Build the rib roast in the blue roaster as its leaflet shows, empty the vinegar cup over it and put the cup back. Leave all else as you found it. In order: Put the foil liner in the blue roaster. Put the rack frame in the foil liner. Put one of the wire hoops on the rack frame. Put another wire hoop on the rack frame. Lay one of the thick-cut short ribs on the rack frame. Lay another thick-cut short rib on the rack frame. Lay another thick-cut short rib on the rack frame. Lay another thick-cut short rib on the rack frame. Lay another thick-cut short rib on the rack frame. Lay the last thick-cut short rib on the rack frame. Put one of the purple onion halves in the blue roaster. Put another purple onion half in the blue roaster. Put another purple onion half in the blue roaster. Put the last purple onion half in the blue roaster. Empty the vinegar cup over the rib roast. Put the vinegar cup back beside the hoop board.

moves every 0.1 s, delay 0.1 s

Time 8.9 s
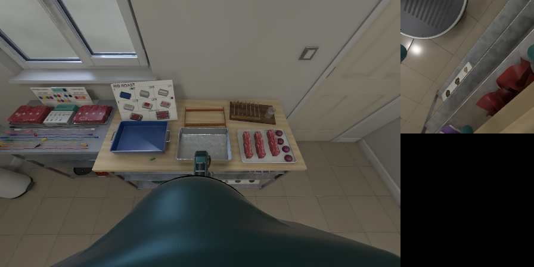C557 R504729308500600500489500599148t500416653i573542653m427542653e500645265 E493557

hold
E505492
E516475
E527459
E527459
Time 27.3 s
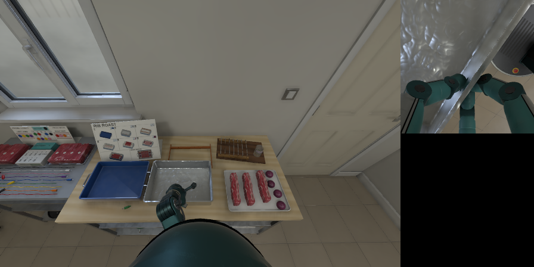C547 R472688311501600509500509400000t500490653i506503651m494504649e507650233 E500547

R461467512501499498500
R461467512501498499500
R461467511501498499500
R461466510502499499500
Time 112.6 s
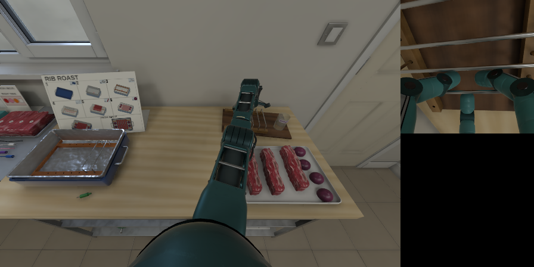C547 R557630406489598518427504432019t500482652i516509653m484509653e529585322 E500547

Rt500505500i495497500m505497500
Rt500505500i495497500m505497500
Rt500505500i495497500m505497500
Rt500505500i495497500m505497500
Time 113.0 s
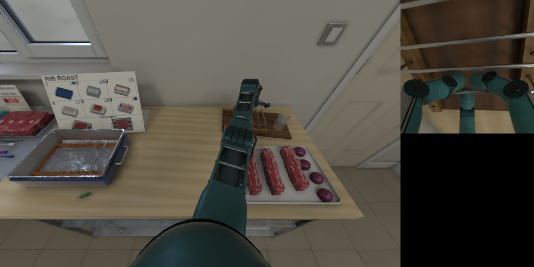C547 R557630406489598518427504432007t500488653i510506653m490506653e529585322 E500547

Rt500505500i495497500m505497500
Rt500502499i497498498m503498498
R500498500t500506497i492495495m508495495
R499495500t500508496i490494494m510494494
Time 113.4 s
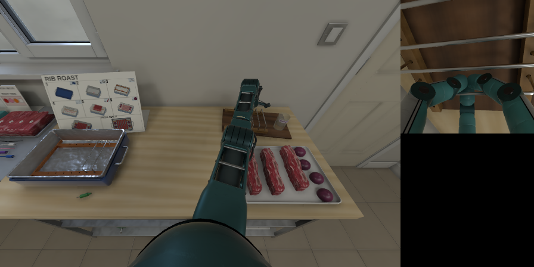C547 R557630406489598518427504432000t500492653i507504654m493504654e529585322 E500547

R497493501500501500500
R495494501
R494494501t500506498i492495496m508495496
R495493500t500504498i493496497m506497497
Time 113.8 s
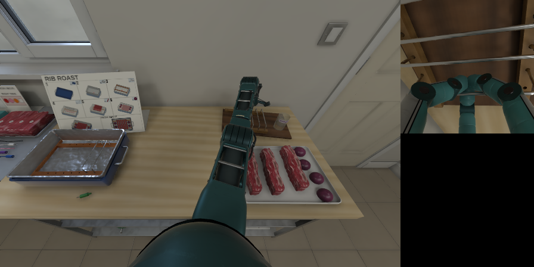C547 R556628406489598518426504432000t500493653i507504653m494503653e528584323 E500547

R496485500
R498473500
R496461499
R491454498499499500500
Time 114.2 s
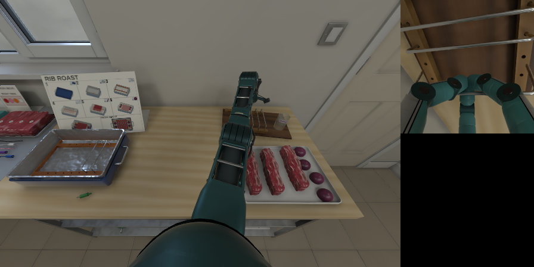C547 R554621406489598518426504432000t500493653i507504654m494504653e527582323 E500547

R479460495498498501500
R464475492498498501500
R452490489498498502500
R448498489497498502500
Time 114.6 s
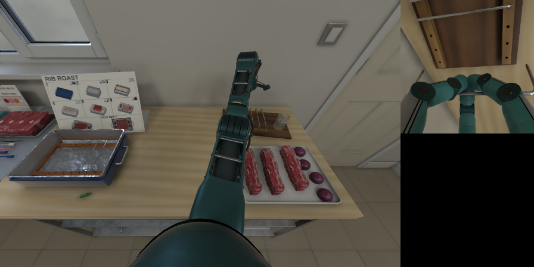C547 R545605404488598517428503431000t500493653i507504654m494504653e523578325 E500547

R447501488497498502500t500505498i493496496m507496496
R448501487498498501500t500506497i492495495m508495495
R448501486498497501500i491495495
R448501486497497501500t500507497m509495495
